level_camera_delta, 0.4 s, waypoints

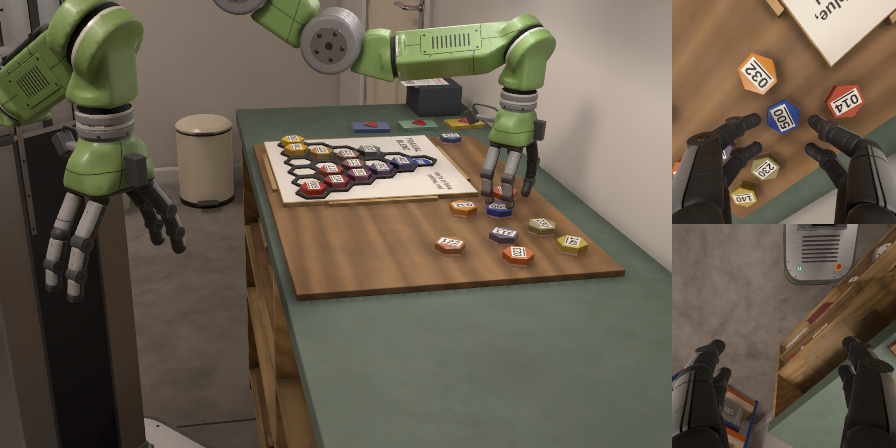R -239 407 818, 0 100 0, 59 0 81, 126, tips 18 -74 147, 18 74 147, -18 74 147, -18 -74 147. L 302 498 1281, -1 100 0, 56 0 83, 52, tips 18 34 147, 18 -34 147, -18 -34 146, -18 34 146. Base. Camera 554, 1 40 92, 100 -2 0

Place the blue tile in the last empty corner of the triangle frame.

R499500501500500500500 L504508495500505499501t500500500i500499500m500500500r500500500 B500500500
